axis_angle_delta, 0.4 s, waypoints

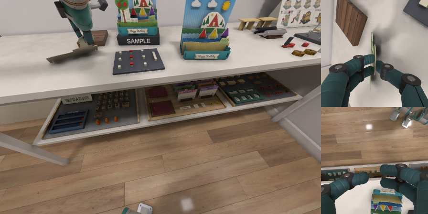R 436 -215 275, 0 0 -100, -48 88 0, 17, tips 0 -18 129, 12 16 131, -12 16 131. L 511 418 87, 36 60 -71, -36 -61 -70, 0, tips 0 7 145, 12 -7 146, -12 -7 146. Base. Head 18 50. Camera 181 24 219, 61 20 -77, 31 -95 0

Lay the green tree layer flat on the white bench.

right position: 0.0 0.0 0.0; rotation: -0.97 -0.23 -0.03 0.5; thumb: 0.0 0.1 0.1; index: 0.0 0.0 0.0; middle: 0.0 0.1 0.1
left position: -0.9 -1.6 -3.1; rotation: 0.81 0.10 0.57 0.5; thumb: 0.0 -1.2 -0.6; index: 0.0 1.0 -0.4; middle: 0.0 1.0 -0.4
base: 0.0 0.0 0.0
head: -0.4 -0.3
